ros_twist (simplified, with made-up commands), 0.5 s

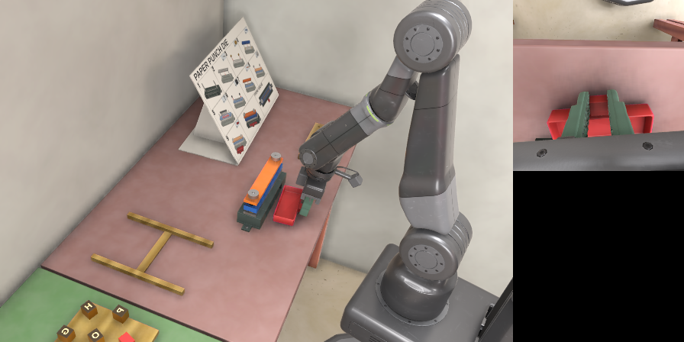R 380 -51 23, 13 5 -99, -33 94 0, 20. Base. Camera 18 801 908, 40 -65 -65, -82 -57 7

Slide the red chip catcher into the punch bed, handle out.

twist: {linear: {x: 0.023, y: 0.004, z: -0.001}, angular: {x: 0.00, y: 0.00, z: 0.00}}
gripper: {position: 0.000}
cmd_vel: {linear: {x: 0.000, y: 0.000}, angular: {z: 0.000}}
